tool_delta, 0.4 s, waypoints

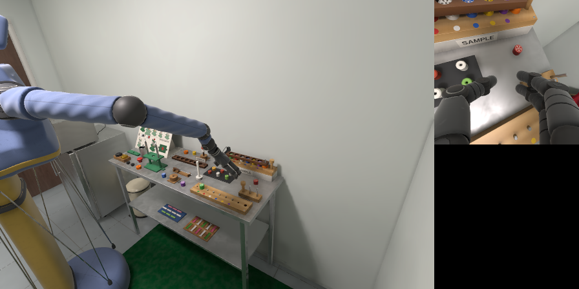R 46 753 1155, 52 85 11, 48 -19 -86, 38, tips 0 -31 176, 15 29 178, -15 30 178. Base. Camera 1702, -3 43 90, 100 8 0

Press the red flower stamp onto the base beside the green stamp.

R586542584498522491501t500500500i500500500m500500500 B500500500
